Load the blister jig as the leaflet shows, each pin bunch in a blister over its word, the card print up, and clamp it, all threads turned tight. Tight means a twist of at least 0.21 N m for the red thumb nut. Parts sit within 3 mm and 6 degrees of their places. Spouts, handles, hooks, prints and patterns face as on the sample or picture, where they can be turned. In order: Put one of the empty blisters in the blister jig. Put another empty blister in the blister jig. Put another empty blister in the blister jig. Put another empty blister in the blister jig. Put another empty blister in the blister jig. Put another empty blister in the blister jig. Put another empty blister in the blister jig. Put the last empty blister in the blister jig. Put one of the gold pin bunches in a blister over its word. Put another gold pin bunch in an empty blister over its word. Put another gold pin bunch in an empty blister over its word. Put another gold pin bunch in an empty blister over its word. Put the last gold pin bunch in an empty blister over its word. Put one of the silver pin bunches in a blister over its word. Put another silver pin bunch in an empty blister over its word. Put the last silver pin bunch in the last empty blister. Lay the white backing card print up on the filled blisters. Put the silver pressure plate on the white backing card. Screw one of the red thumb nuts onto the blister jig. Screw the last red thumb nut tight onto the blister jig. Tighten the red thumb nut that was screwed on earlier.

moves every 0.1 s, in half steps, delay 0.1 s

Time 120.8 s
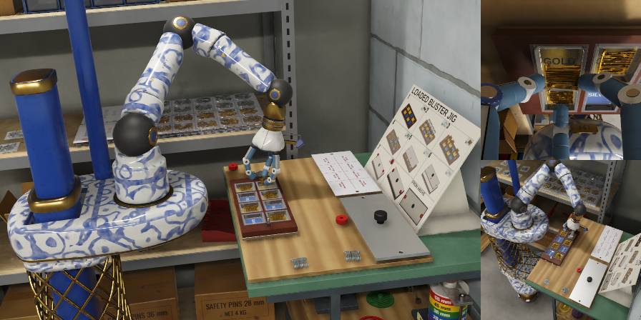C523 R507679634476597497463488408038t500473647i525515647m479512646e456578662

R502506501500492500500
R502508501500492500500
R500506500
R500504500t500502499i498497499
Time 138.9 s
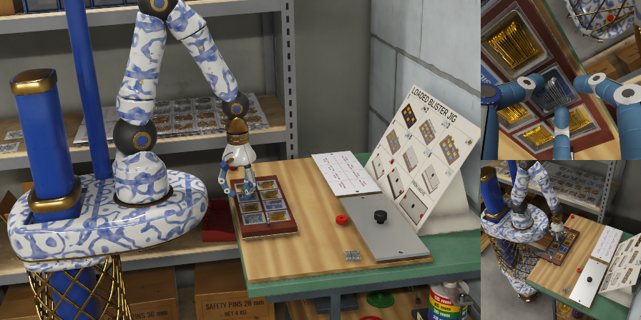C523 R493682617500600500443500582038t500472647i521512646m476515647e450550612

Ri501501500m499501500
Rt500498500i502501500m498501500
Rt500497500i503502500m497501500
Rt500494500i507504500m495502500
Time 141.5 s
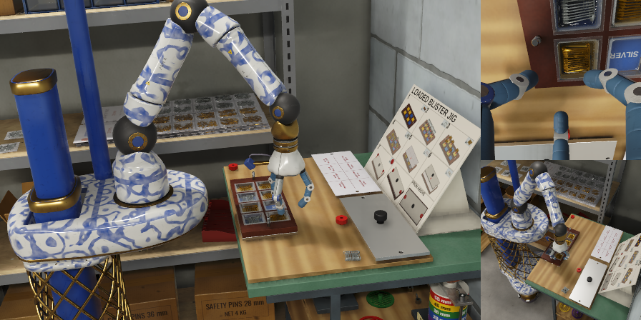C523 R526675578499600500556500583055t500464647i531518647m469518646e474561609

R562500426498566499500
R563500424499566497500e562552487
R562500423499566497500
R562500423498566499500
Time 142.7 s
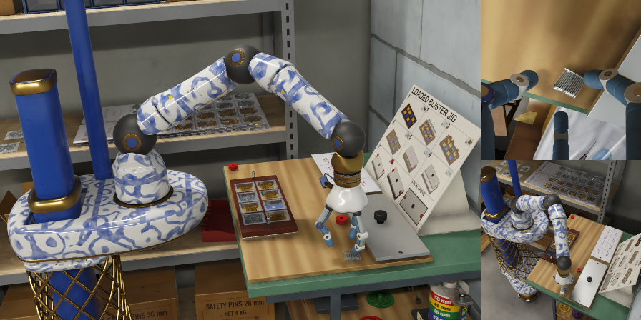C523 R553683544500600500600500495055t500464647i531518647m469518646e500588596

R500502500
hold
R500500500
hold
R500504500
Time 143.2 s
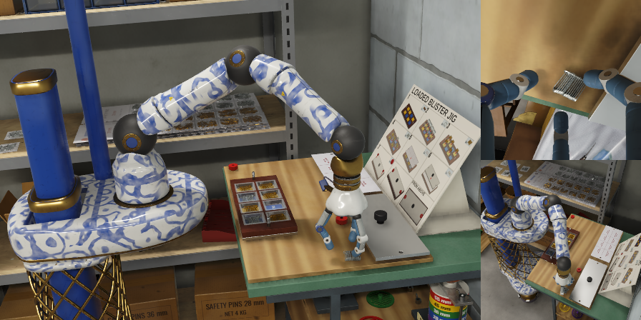C523 R553684544500600500600500495055t500464647i531518647m469518646e500588596

R497510501
R497516501
R497518501
R498518499
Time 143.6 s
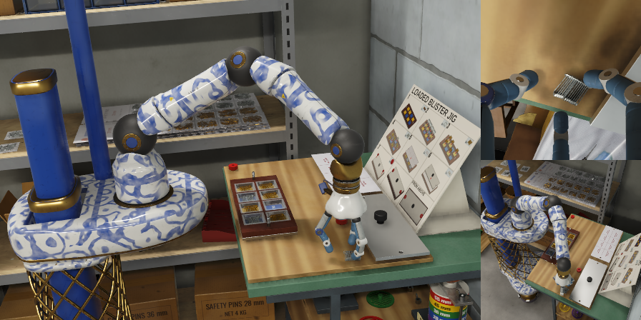C523 R553687544500600500600500495055t500464647i531518647m469518646e501590596

R498516499t500503500i497499500m502499500
R500512500t500509500i492496500m507496500
R499508502t500513500i489494500m510494500
Rt500511500i490494500m510494500
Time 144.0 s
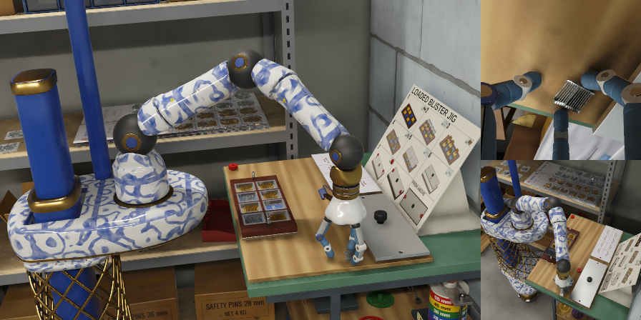C523 R553689544500600500600500495043t500473647i526516647m474515647e501591596

R498504499t500506500i495497500m504497500
Rt500501499i496497498m503499499
Rt500499499
R498504499
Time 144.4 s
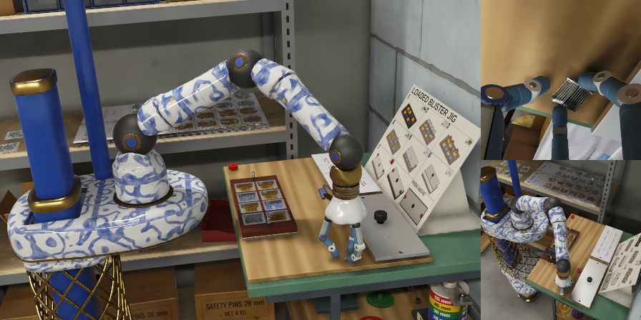C523 R553689544501600500600499495037t500478646i526515647m476512647e501590596

R498502499m502500499
R498500499
R498498499
hold
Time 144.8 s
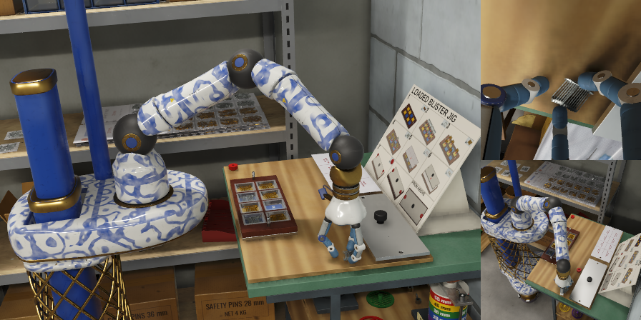C523 R553689544500600500600500495037t500477646i525514647m476513647e501590596

R500494500e503502507
R500486500
R499476502
R493464510
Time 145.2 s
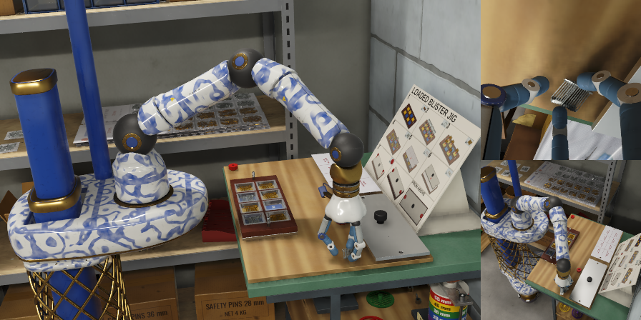C523 R553686544500600500600500495037t500477646i525513647m475513647e501590597

R484456520500498500500
R468464544500496500500
R454478565500494500500
R442490582500494500500
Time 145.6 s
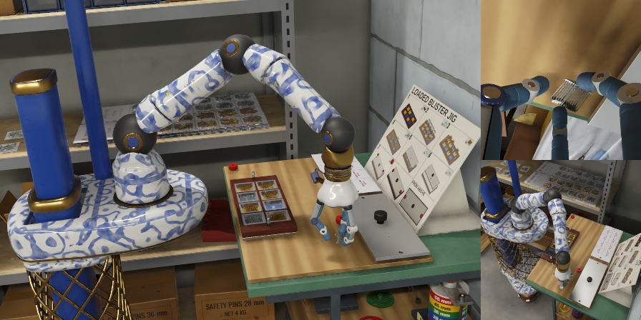C523 R547679553501600500600499498037t500477646i525513647m475513647e495580604

R438496588501492503500e452450560
R437500590501492503500e451456558
R436500592501492503500e445456552
R434498591502492501500e441456545
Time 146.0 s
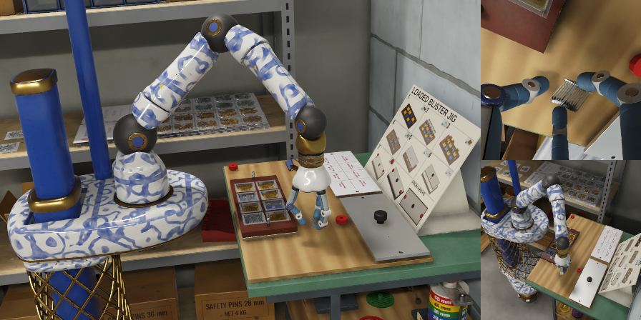C523 R533679572500600500600500503037t500477646i525513647m475513647e483569616

R434498591502492501500
R435500589501494503500
R438500588499494502500
R441502583499492502500
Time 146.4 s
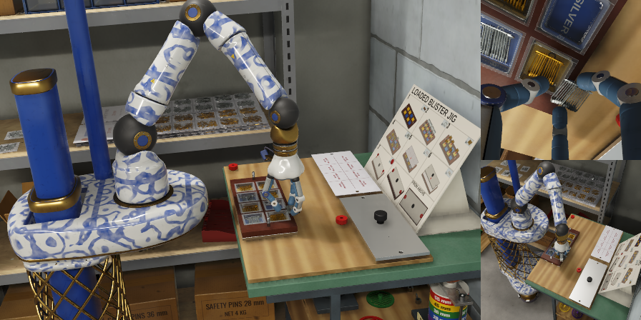C523 R519679591501600499600499508037t500477646i525513647m475513647e469560623

R448504573502492501500
R464504550
R478504529
R491502513
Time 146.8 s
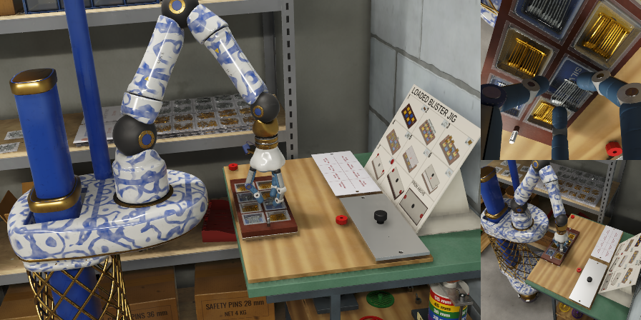C523 R511680602500600500599500512037t500477646i525513647m475513647e461557625

hold
R500500500
hold
hold
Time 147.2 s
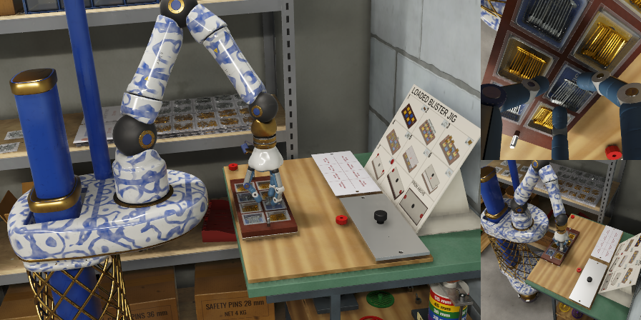C523 R510680603500600500599500512037t500477646i525513647m475513647e461557625

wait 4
R500502500500498500500
R501504498
R501506498
R503506499500498500500
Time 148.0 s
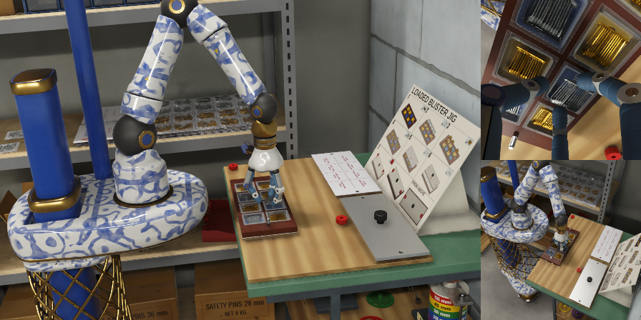C523 R510681603500600500599500513037t500477646i525513647m475513647e462557625

R500506500
R500504500
Rt500497500i499500499m501501499
Rt500491501i503503500m497503500
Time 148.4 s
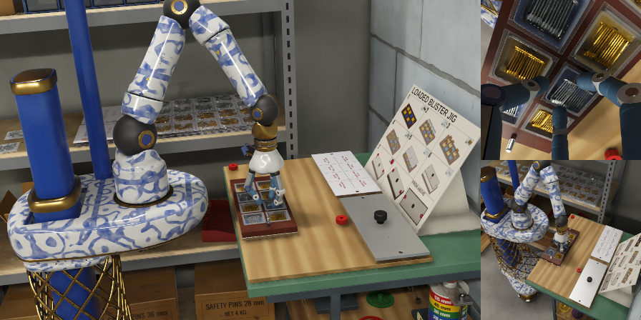C523 R511682603500600500599500514037t500477646i525513647m475513647e463558625

Rt500488501i506504500m494505500
Ri506504500
Rt500495500
Ri501501500
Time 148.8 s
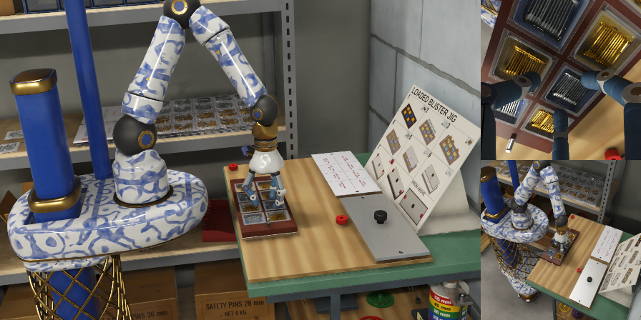C523 R511682603500600500599500514054t500465647i530517647m470517647e463558625

hold
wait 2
R497494505500504500500
R490488515500510500500
R477484538500522500500
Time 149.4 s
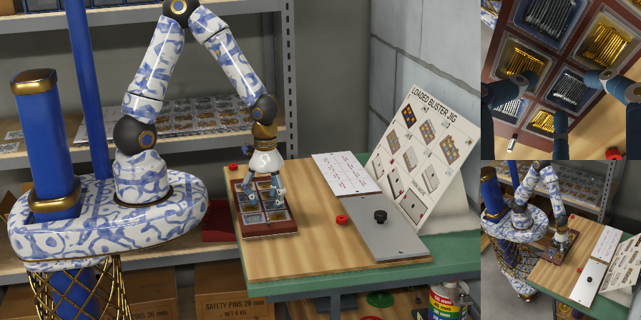C523 R510681604500600500599500510055t500464647i531518647m469518647e461557626

R466486561500534500500e449490528
R455492581500544500500
R449498589500550500500
R453506580500546500500
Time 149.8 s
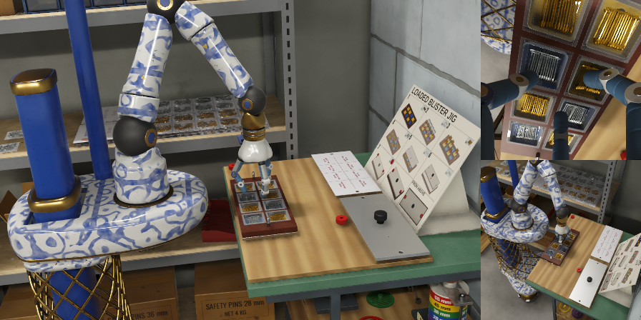C523 R501679620500600500598500480055t500464647i531518647m469518647e449555632

R463512562500538500500
R477514538500524500500
R489512517502512501500
R498508506
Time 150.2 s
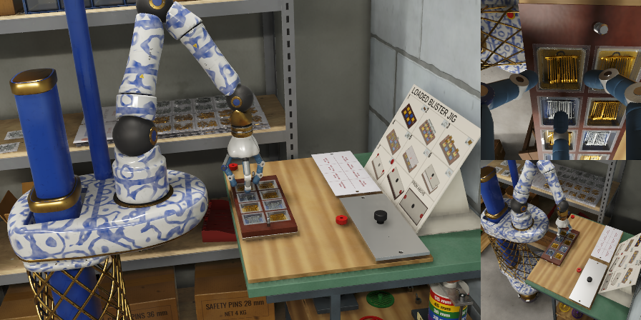C523 R495682629500600500592500461055t500464647i531518647m469518647e445556637

hold
R500500500
hold
R500498500t500497500i502501500m498501500
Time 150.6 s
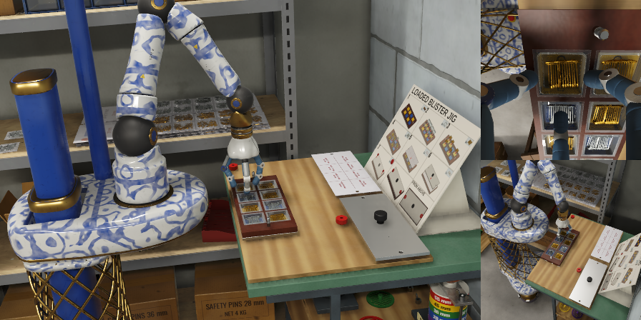C523 R495682629500600500592500461055t500464647i531518647m469518647e445556637

R500490500t500493500i506504500m494504500
R501482498t500493500
R504472491497500501500
R509468480493500500500i502501500m498501500
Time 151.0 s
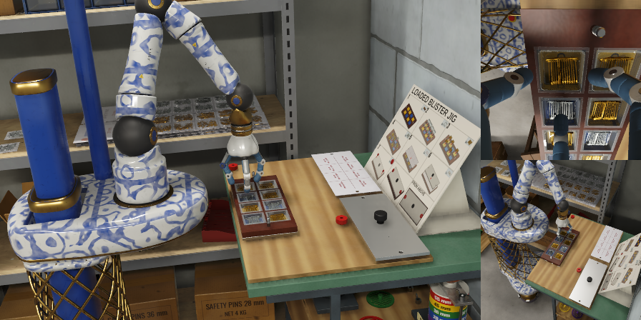C523 R495679628500600500592500461068t500458647i536521646m464521647e443554635

R515472460488500499500t500494500i506503500m494503500e489498502
R523480441487500498500t500489500i510506500m490506500e501506513
R530490426482500498500t500485500i514508500m486508500e517512521
R533496419479500498500t500483500i516509500m485509500
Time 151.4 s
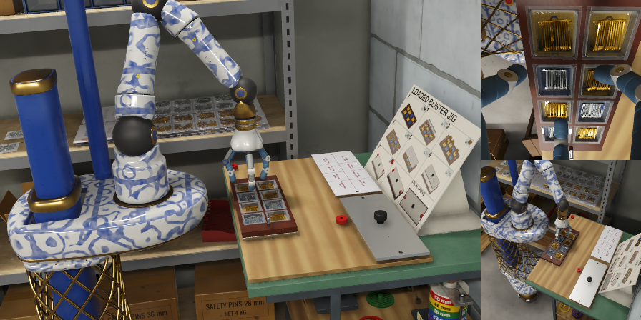C523 R500674617501600491592495461090t500447647i545526647m455526647e443555636

R532498420479500498500t500482500i516509500m484509500
R528500430481500497500t500483500i516509500m484509500
R520500449485500497500t500484500i516509500m484509500
R514500466491500499500t500491500
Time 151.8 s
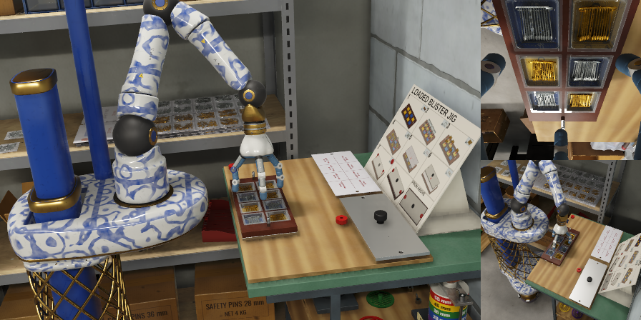C523 R506674602503598478592489462136t500424647i566538647m434538647e449558640

R507500483496500499500t500493499
hold
Rt500498500
hold
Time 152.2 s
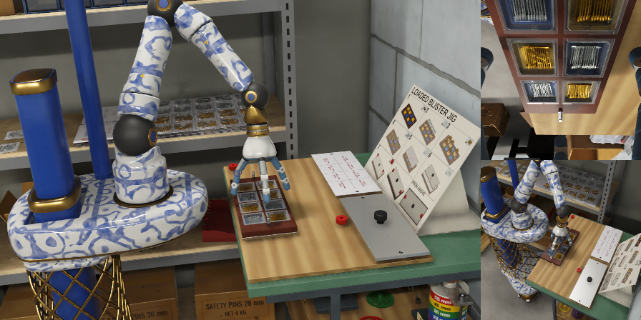C523 R507674600503597476592488462142t500417646i571541647m429541647e450559640

hold
Rt500496498i504502498m496502498
Rt500487492i512507492m488507492
Rt500478485i519511486m480511486
Rt500479483i520512484m480512484
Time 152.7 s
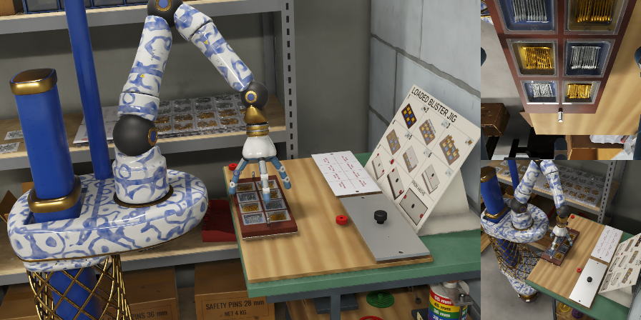C523 R507674600503597476592488462142t500405639i582547641m418547641e450559640

Rt500486488m486508488
hold
hold
hold
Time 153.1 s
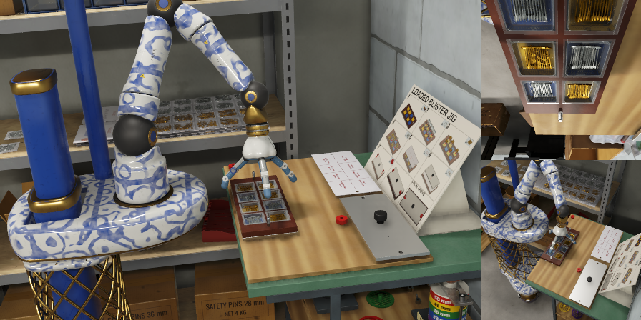C523 R507674600503597476592488462142t500391627i595555629m405555629e450559640

R507494504
R514488512t500503502i498498502m502499502
R532486524t500508507i492495505m508495505
R551488539t500512510i489494508m511494508
R568494553t500512509i490494507m510494507
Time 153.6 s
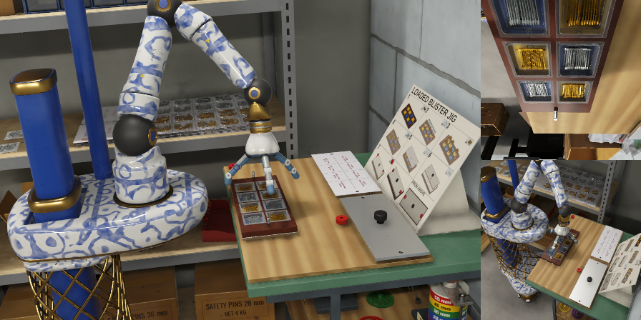C523 R512672603503597476592488462142t500396632i590552633m410552633e452561643

R578498563t500508506i490494508m510494508e537542542
R583500566t500505503i494497504m505497504
R584502564t500503503i496498504m505497504
R583502563t500499500i499499501m501499501
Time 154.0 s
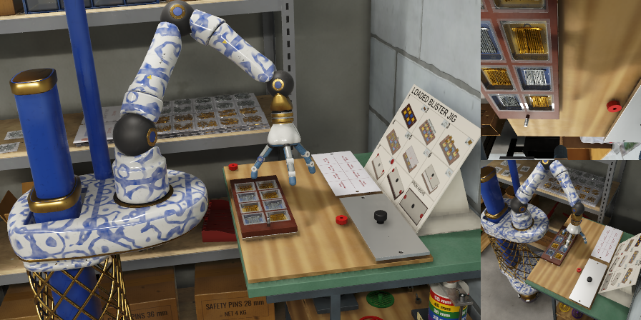C523 R528671617502597476592489462142t500407639i580546640m420546640e461570651

R583500566t500501500i497498502m503498502
R585500567t500503501i499499500m501500500
R583500566t500503502m501500500
R584500564
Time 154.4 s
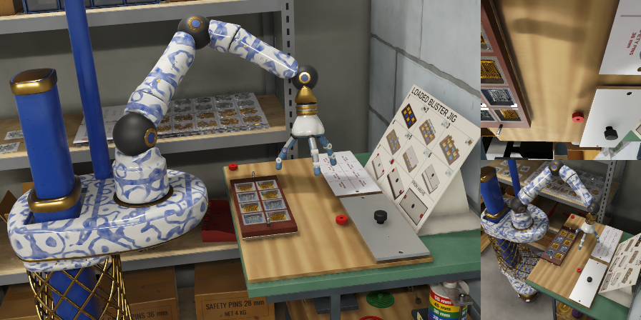C523 R546671631502597476592489462142t500409641i578545642m422545642e471581655

R584500564e556566506
R583502563
R576506559
R559516545
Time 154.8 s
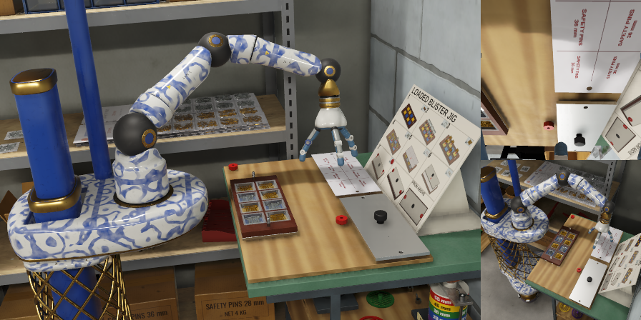C523 R563672645502597475592489462142t500409642i578545641m422545641e484596655

R542528531
R523536516
R509540504
R502532501
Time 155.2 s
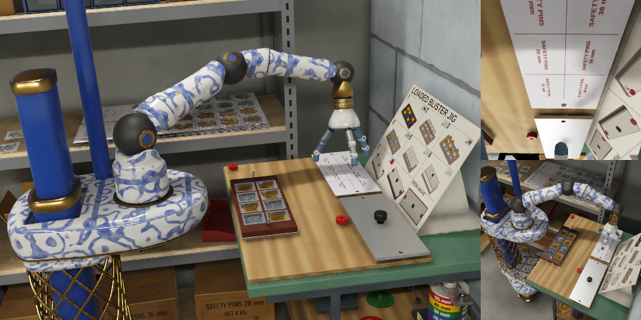C523 R570678651502597476592489462142t500409642i578545641m422545641e490605653

R500520500
R500510500
hold
hold
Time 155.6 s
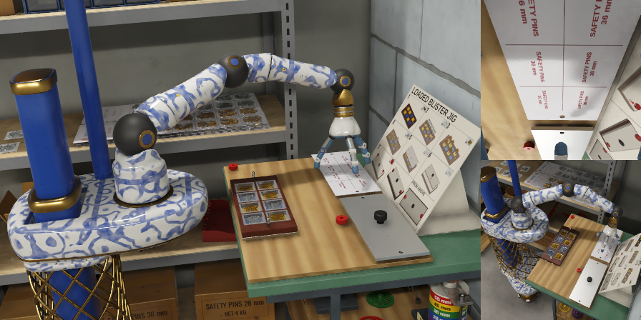C523 R570682651503597476592488463142t500409642i578545641m422545641e490606653

hold
R499504497
R499508497
R499514497
R501518498
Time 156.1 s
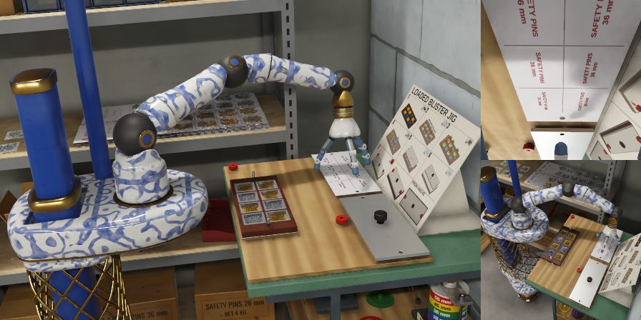C523 R570683650503597476592488463142t500409642i578545641m422545641e490606653

R501520498
R500516500t500503502i499500501m500500501
R498510499t500508504i494497504m505497504
R500508500t500512504i491495505m509494505
